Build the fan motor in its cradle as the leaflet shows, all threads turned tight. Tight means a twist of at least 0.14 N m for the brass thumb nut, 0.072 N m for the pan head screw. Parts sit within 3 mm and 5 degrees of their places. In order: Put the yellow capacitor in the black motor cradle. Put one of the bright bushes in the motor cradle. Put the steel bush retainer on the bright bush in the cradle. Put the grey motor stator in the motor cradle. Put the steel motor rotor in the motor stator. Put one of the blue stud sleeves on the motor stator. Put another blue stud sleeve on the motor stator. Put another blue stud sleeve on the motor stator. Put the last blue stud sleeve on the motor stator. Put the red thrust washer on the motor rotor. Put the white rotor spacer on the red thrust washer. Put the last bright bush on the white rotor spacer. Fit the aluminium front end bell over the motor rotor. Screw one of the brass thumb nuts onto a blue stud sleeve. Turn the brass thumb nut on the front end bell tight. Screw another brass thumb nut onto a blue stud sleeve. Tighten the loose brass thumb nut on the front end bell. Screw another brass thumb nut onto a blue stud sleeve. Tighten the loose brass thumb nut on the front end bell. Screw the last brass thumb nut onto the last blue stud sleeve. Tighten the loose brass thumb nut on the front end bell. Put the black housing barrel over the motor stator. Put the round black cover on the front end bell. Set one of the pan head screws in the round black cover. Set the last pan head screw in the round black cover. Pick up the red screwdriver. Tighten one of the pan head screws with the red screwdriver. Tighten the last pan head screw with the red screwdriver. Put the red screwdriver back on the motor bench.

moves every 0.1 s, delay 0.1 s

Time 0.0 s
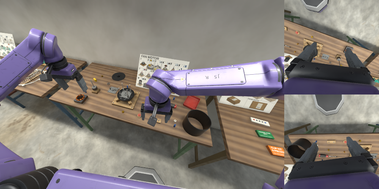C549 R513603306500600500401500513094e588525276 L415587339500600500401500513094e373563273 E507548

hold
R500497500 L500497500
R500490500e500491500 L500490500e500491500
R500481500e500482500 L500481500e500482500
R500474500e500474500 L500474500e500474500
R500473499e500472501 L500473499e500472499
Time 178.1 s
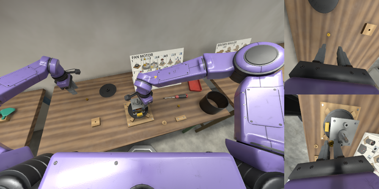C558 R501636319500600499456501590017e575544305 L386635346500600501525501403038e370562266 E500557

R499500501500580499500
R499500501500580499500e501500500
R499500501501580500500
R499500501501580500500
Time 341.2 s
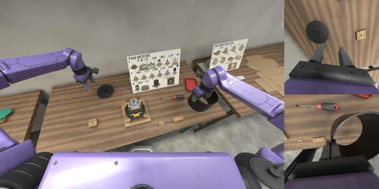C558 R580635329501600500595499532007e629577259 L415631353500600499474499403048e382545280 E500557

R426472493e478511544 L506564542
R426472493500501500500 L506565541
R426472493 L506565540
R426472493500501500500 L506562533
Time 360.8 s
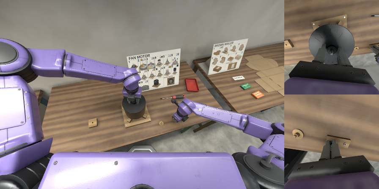C558 R559673308500600499579500561008e624590264 L486633323500600500599500489038e415539301 E500557

R500497500 L500498500
R499485500 L500487500
R496469501500499500500e503493498 L499475500
R485456504500495500500 L494466500
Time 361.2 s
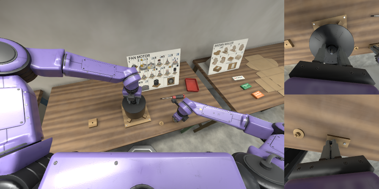C558 R559671308500600499579500561008e625590263 L486631323500600500599500489038e415539301 E500557

R471449507500490500500 L487466499
R456449510500484500500 L474477499
R444451514500480500500 L461491500
R438454516500478500500 L447504501
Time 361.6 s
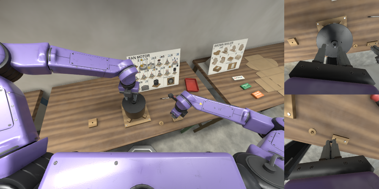C558 R550656311500600500572500569008e623588268 L481622324500600500599500489038e410535297 E500557

R435455517500477500500 L438512500
R435456517500477501500e454496555 L433515499
R434456516500477501500e449491553 L431516498
R434455516500477501500e445487550 L430516498
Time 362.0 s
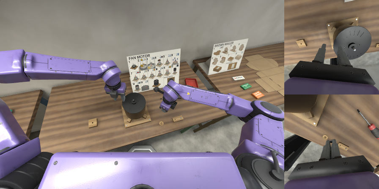C558 R531643315500600500553500585008e612588285 L463625324500600500599500489038e397536289 E500557

R435455516500477501500 L430517499
R435455515500477500500 L430517499
R436458515501477500500 L430517499e463517458
R440467514501479501500 L430517499e466519457
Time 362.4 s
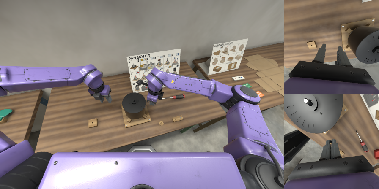C558 R512629321500600500531500595008e595583300 L442630324501600500599499489038e383541278 E500557

R448480512501482501500 L431516499501500501500e470521457
R464500509500487501500 L440514499
R479516505 L451512499
R491519503 L469508500500500501500
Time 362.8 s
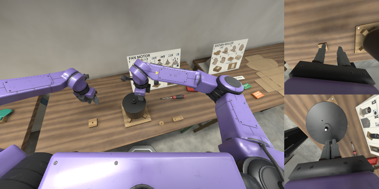C558 R497623324500600500513500599008e580577307 L422635323501600501599499489038e373547265 E500557

R497514501 L483504500
hold
hold
hold
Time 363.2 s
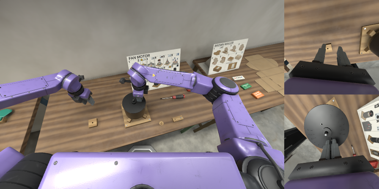C558 R495628325500600500511500599008e577579307 L416636323500600500599500489038e370550260 E500557

hold
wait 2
R499501501500499500500
R498502501
R498504501
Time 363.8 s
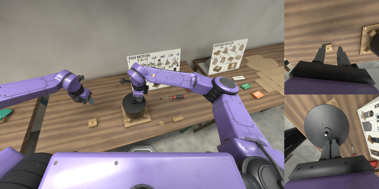C558 R495628325500600500511500599007e577580308 L416636323500600500599500489038e370550260 E500557

R499505501
R499506501
R500506500
R500506500
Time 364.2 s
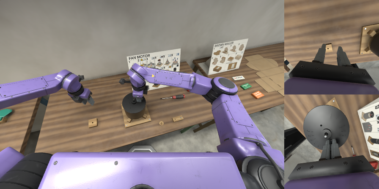C558 R494629325500600500511500599007e576580308 L416636323500600500599500489038e370550260 E500557

R500505500
R500504500
hold
hold
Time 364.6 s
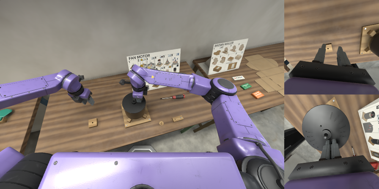C558 R494631325500600500511500599007e576581307 L416636323500600500599500489038e370550260 E500557

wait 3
R500499499
R500500499
R500501500
R500503500
R500504500
hold
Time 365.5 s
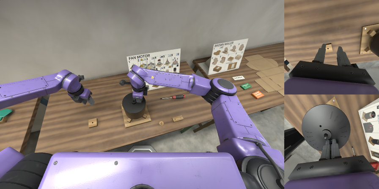C558 R494631325500600500511500599007e576581308 L416636323500600500599500489038e370550260 E500557

hold
R499501500
R499500500
R498499500
R499500500
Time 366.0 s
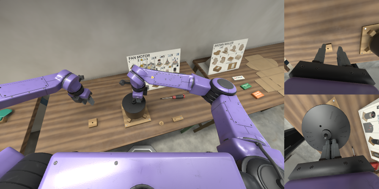C558 R494631325500600500511500599007e576581308 L416636323500600500599500489038e370550260 E500557

R499501500
R500502500
R500503500
hold
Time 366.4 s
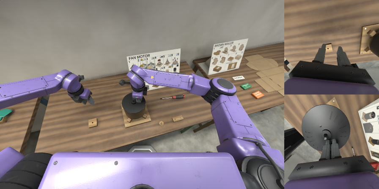C558 R494631325500600500511500599007e576581308 L416636323500600500599500489038e370550260 E500557

hold
R501501500
R501500501
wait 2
R501501500
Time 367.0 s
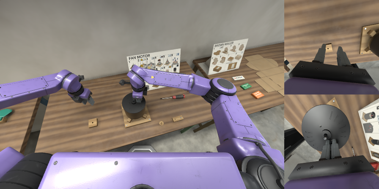C558 R494631325500600500511500599007e576581308 L416636323500600500599500489038e370550260 E500557

R501502500
R501503500
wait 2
R501501499
R500500498
hold
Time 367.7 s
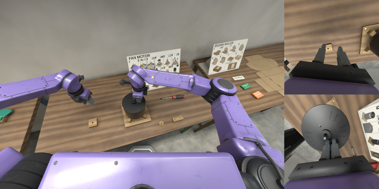C558 R494631326499600500511500599007e576581308 L416636323500600500599500489038e370550260 E500557

R500500498
R500501498
R500502499
R500503499
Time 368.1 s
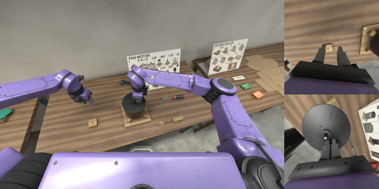C558 R494631325500600500511500599007e576581307 L416636323500600500599500489038e370550260 E500557

hold
hold
R501501500
R502500501
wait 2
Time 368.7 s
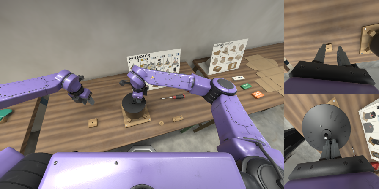C558 R494631325500600500511500599007e576581307 L416636323500600500599500489038e370550260 E500557

R501501501
R501502501
hold
R500502500
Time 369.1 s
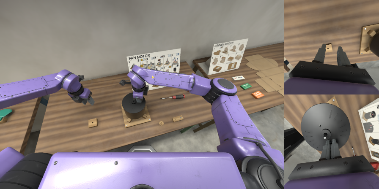C558 R494631325500600500511500599007e576581307 L416636323500600500599500489038e370550260 E500557

R500502500
hold
hold
R500501500500500500510
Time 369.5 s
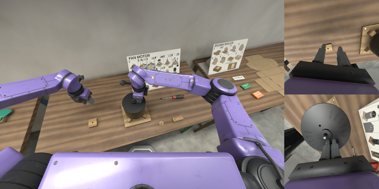C558 R494632325500600500511500599007e576581307 L416636323500600500599500489038e370550260 E500557

R500501500500500500508
hold
hold
R501492500
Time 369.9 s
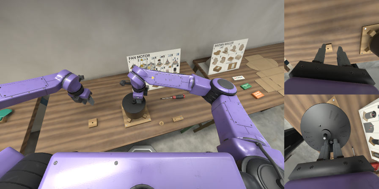C558 R494632325500600500511500599015e577581307 L416636323500600500599500489038e370550260 E500557

R501479500
R505471499500501500500e503488501
R514472497500503500500
R527484495500505500511
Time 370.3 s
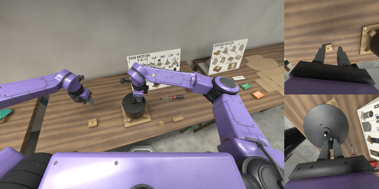C558 R495627325500600500511500599015e577579308 L416636323500600500599500489038e370550260 E500557

R541503493500508500500
R553519491500510500500
R561531489500511500500
R566536488500512499500
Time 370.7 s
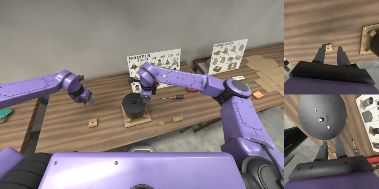C558 R507627323499600500519500598026e587580304 L416637323500600500599500489038e370550260 E500557

R568538487500512499500e560517458
R569538487500512499500e557515453
R569538487500512499500
R569538487500513499500
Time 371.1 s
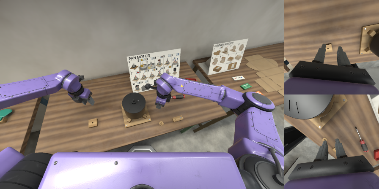C558 R528639320500600500531500595026e605585293 L416636323500600500599500489038e370550260 E500557

R569538487500513499500
R569538487500513499500
R569538487500512500500
R567538487500512500500
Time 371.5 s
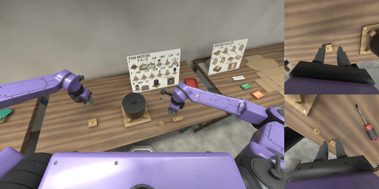C558 R548650316500600501544500590026e619586276 L416636323500600500599500489038e370550260 E500557

R563538488500511500500
R552538490500509499500
R537538493500507499500
R522533496
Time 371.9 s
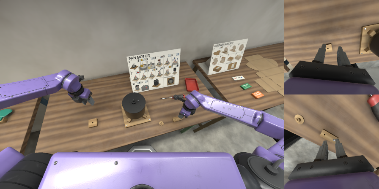C558 R567662313500600501554500584026e627583261 L416636323500600500599500489038e370550260 E500557

hold
hold
hold
hold
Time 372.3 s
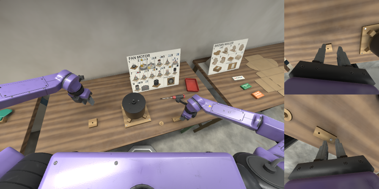C558 R571669312500600500556500583026e628583259 L416636323500600500599500489038e370550260 E500557

hold
R500501500
hold
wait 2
L500500500
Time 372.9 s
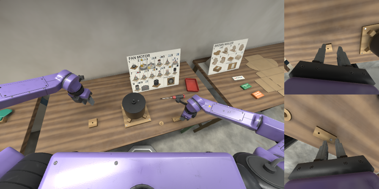C558 R571669312500600500556500583026e628583259 L416636323500600500599500489038e370550260 E500557

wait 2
R500504499
R500508498499500500500e499506499
R500511498
R499510499
R499507500
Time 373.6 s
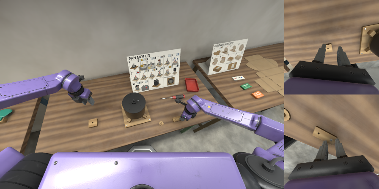C558 R571671311500600500556500583026e628585259 L416637323500600500599500489038e370550260 E500557

hold
hold
hold
hold
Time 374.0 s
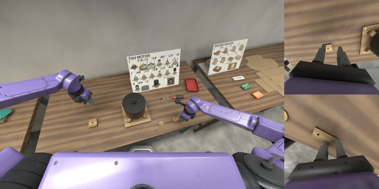C558 R570673311500600500556500583026e627586259 L416637323500600500599500489038e370550260 E500557

hold
hold
R500500500500500501474
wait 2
R500500500500500500500
R500493500
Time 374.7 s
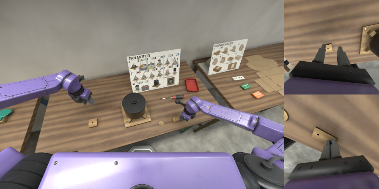C558 R570673311499600500556501583007e628586259 L416637323500600500599500489038e370550260 E500557

R499480500500501500500
R492467501500505500500
R481458502500511500500
R468457503500518500500
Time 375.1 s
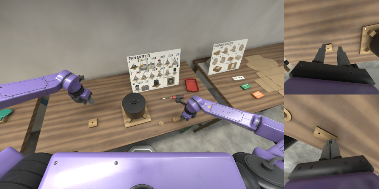C558 R570669311499600500557501582007e628584258 L416637323500600500599500489038e370550260 E500557

R456459504500525500500
R449461505500530500500
R445463506500533499500e478515540
R443463505500533500500e473516543
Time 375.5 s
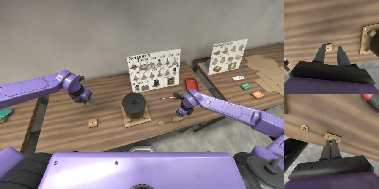C558 R559656313499600500574500567007e626584265 L416637323500600500599500489038e370550260 E500557

R442464505500533500500e468516545
R442464505500534500500e464513546
R442464505500534500500
R442464505500534500500
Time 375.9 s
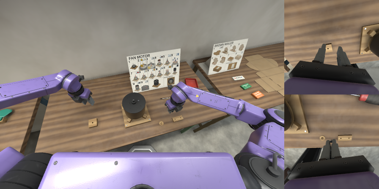C558 R542645314500600500593500538007e617589278 L416636323500600500599500489038e370550260 E500557

R442464505501534500500
R442464505501534500500
R442465505501534500500
R442468505500533500500
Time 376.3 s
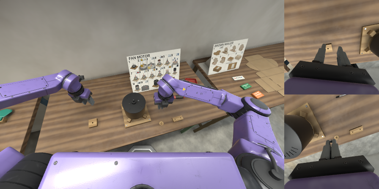C558 R524634316500600500600500503007e604590292 L416636323500600500599500489038e370550260 E500557

R442472505500533500500
R442476505500534500500
R442479505500534501500e441503520
R442483504500534501500
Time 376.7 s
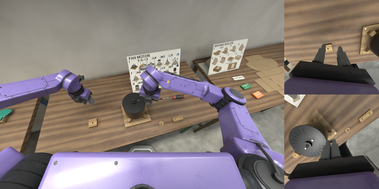C558 R506625318501600500595499468007e586589302 L416637323500600500599500489038e370550260 E500557

R442485504501533501500
R445493504501532500500
R448502504501530500500
R459514503500525500500
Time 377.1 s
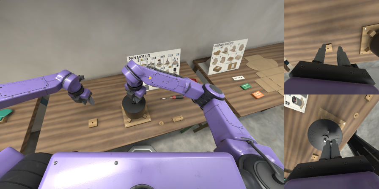C558 R489620319501600500577500437007e568589307 L416637323500600500599500489038e370550260 E500557

R473525502
R486526501500509501500
R495520501
hold
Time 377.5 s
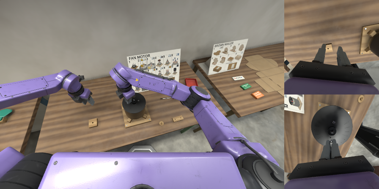C558 R478625320501600500562499422007e558593306 L416637323500600500599500489038e371550260 E500557

R500504500501500500500
hold
hold
hold
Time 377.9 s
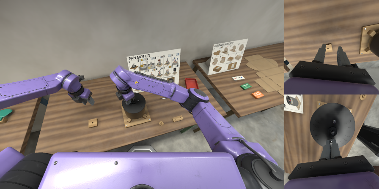C558 R478628320500600500561500421007e557595305 L416637323500600500599500489038e370550260 E500557

hold
R500501501499500500500
R499503502
R499504502
R500506501
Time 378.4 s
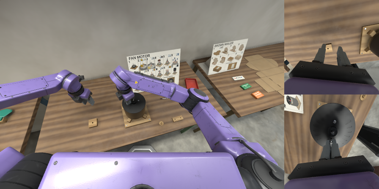C558 R478628320500600500561500421007e557595305 L416637323500600500599500489038e370550260 E500557

R500506500
R501506500
R500506500
R500505500
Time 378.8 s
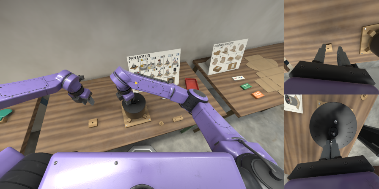C558 R478630321500600500561499421007e557596305 L416637323500600500599500489038e370550260 E500557

R500504500
hold
hold
hold
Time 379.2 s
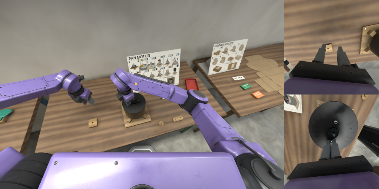C558 R478631321500600500561500421007e557597305 L416637323500600500599500489038e370550260 E500557

R501500499
R502500499
R502501499
R501502499
R500503500
R500503499
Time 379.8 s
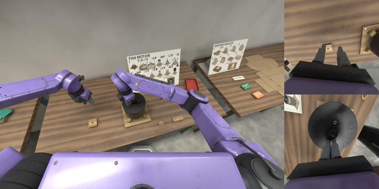C558 R478631321500600500561500421007e558597304 L416637323500600500599500489038e370550260 E500557

hold
R500502499
hold
hold
R500502500500500500510
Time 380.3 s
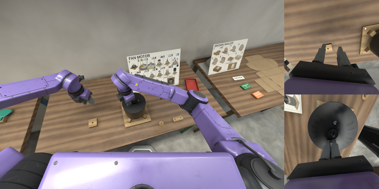C558 R478632321500600500561500421007e558597304 L416637323500600500599500489038e370550260 E500557

R500502500500500500508
hold
hold
R502492500499499501500
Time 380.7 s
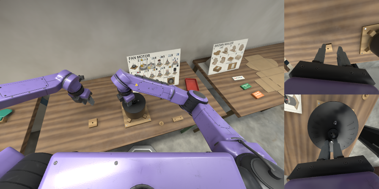C558 R478632321500600500561500421015e558598304 L416637323500600500599500489038e370550260 E500557

R504479501499497501500
R512469505500490501500
R524466511500479500500
R537470516500468500518
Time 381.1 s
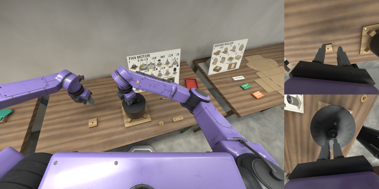C558 R480627321500600500565500424015e559595305 L416637323500600500599500489038e370550260 E500557

R547478520500460500500
R554489522500455500516
R556501523500452500500
R557512523500451500500
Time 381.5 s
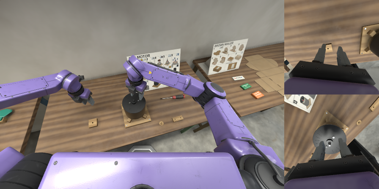C558 R493620327500600500590500456046e570587307 L416637323500600500599500489038e370550260 E500557

R557522523500451500500e549497486
R557527524500451500500e545500484
R557531524500451500500
R557532523500451500500
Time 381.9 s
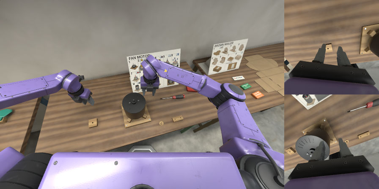C558 R511627334500600500600500507046e586585304 L416637323500600500599500489038e370550260 E500557

R558533523500451500500
R557533523500450500500
R558533523500450500500
R557532523500450500500
